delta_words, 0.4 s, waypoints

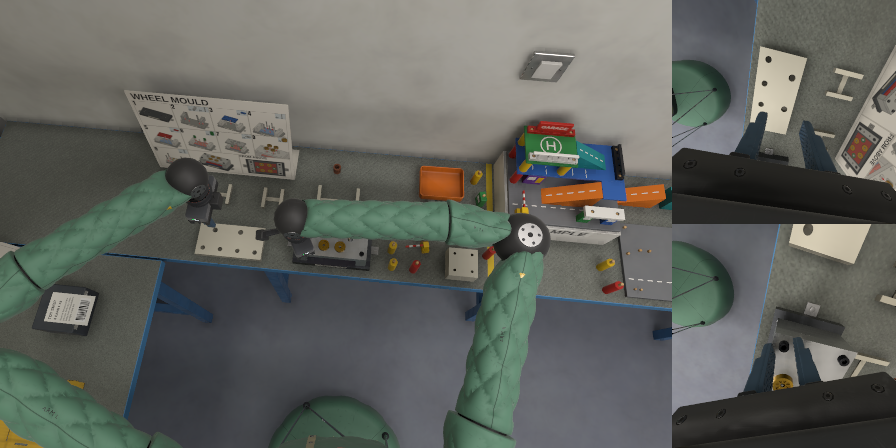R -94 1147 365, 1 100 0, -38 1 92, 24. L -317 1076 429, 1 100 0, 10 0 99, 42. Base. Camera 1248, 0 94 35, 100 0 0

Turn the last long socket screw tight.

R right 2 up 41 ccw 3 B500500500
